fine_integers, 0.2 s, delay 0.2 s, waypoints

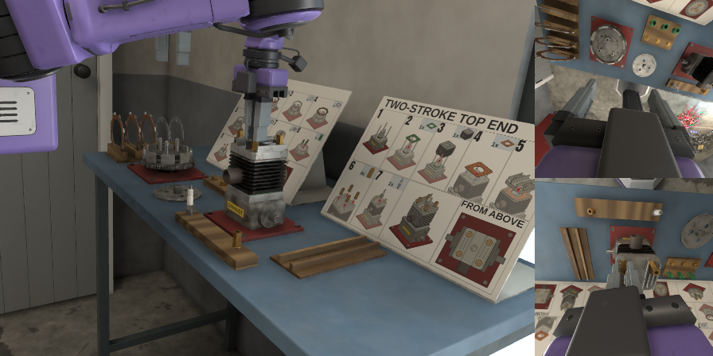R 483 -150 195, 0 0 -100, -18 98 0, 12. L 487 204 304, 0 0 -100, 0 -100 0, 94. Base. Camera -61 -867 371, 61 75 -28, 79 -61 8
48337,-14991,19545,2767,-31281,-20,1212,48731,20387,30409,31407,-23,20,9400,0,0,0

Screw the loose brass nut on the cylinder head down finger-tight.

48396,-14980,19600,-7568,-30481,-25,9,48789,20294,30373,31409,-23,14,9400,64,5,2
